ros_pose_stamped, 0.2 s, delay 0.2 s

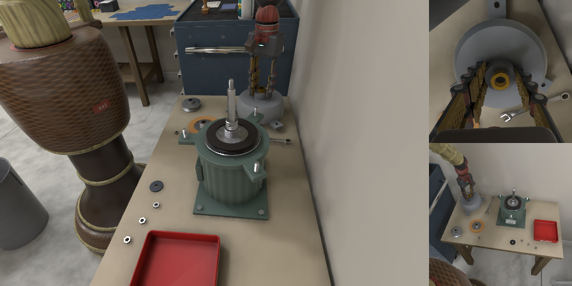R 616 327 813, 0 0 -100, 100 -7 0, 42. Camera 881 -316 1191, -45 60 -66, 83 55 -6
pose: {position: {x: 0.6157, y: 0.3267, z: 0.8134}, orientation: {x: 0.732, y: 0.682, z: -0.002, w: 0.002}}
gripper: {position: 0.0418}

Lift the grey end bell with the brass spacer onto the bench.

pose: {position: {x: 0.6158, y: 0.3267, z: 0.7992}, orientation: {x: 0.732, y: 0.682, z: 0.001, w: 0.001}}
gripper: {position: 0.0325}
